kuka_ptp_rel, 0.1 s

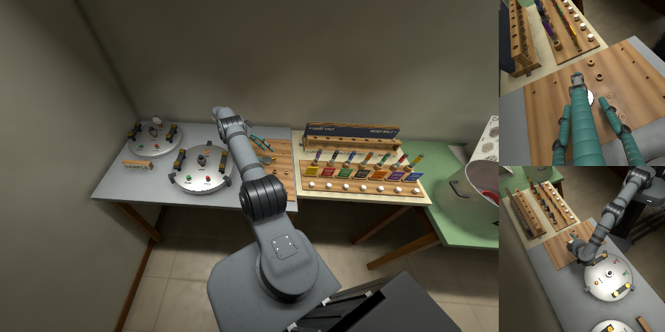R joints 7 2 84 38 -74 107 74, 576 -264 88, -47 -57 -67, -88 36 31, 77. Torso joints 824. Base. Head -28 51. Camera 7 133 832, 55 -29 -78, -47 -88 0

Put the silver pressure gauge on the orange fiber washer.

PTP_REL {A1 -0.05, A2 -0.12, A3 0.54, A4 -0.37, A5 -0.45, A6 0.17, A7 -0.21}
